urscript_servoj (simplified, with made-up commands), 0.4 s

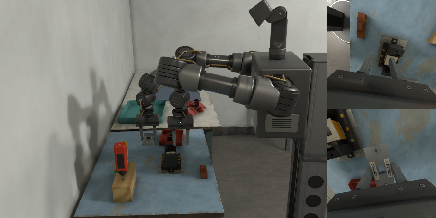R joints 99 1 -122 64 -64 22 -123, 620 -86 84, 0 0 -100, 99 16 0, 53. L joints 105 4 -110 109 -68 8 113, 441 38 125, 1 1 -100, 99 16 1, 46. Torso joints 716. Base. Camera 258 1355 749, 18 -93 -33, -98 -17 -5
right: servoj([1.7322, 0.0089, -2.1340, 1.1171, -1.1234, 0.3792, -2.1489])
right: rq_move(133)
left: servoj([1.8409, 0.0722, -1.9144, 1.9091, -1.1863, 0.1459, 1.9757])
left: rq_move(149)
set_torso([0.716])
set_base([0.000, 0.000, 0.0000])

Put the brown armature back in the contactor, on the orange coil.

right: servoj([1.8109, -0.0288, -2.1368, 1.0534, -1.1799, 0.4839, -2.1888])
right: rq_move(156)
left: servoj([1.7890, 0.1228, -1.9231, 2.2607, -1.1865, -0.0263, 2.2575])
left: rq_move(157)
set_base([0.000, 0.000, 0.0001])
